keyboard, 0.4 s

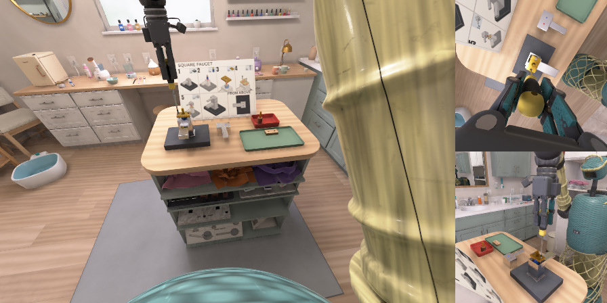R -214 162 630, -1 100 0, 27 0 -96, 31. Base. Camera 463, -1 65 76, 100 2 0

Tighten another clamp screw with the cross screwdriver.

> a1 r10 q17 x10
